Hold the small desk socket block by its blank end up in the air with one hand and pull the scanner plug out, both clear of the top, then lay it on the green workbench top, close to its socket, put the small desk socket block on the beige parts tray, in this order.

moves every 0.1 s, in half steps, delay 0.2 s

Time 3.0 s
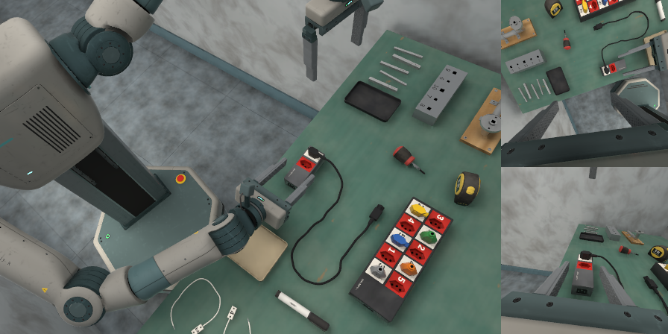C562 R502707353558539572578500437074e384688276 L526656395500600500423500436128e476592463

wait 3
R499504502
R504514509
R512528519
R518540528
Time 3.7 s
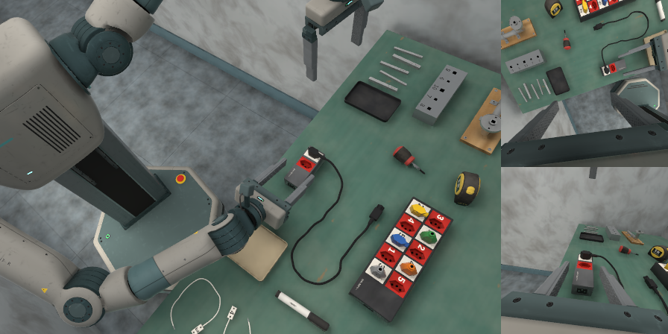C562 R502707353558539572578500437074e383688276 L526656395500600500423500436128e476592463

R522548532
R521548534
R519542530
R513528522
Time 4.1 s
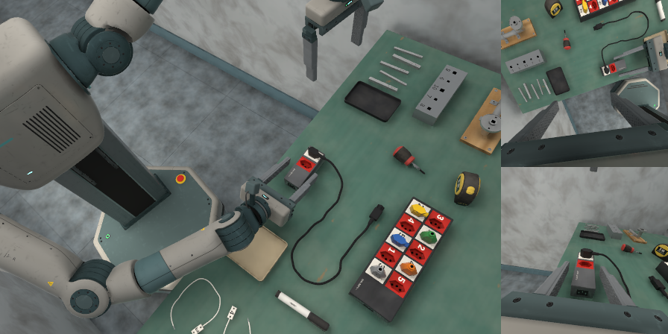C562 R505712357557539572578500438074e385690281 L526656395500600500423500436128e476592463

hold
hold
hold
R498502499
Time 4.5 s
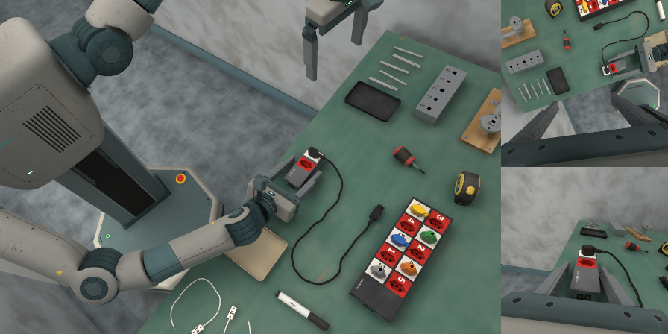C562 R508718361557539572578500438074e387691287 L526656395500600500423500436128e476592463

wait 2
R497500501500500500460 L497500501500500500460
R497500501500500500460 L497500501500500500460
R497500501500500500460 L497500501500500500460
R497500501500500500490 L496500502500500500460
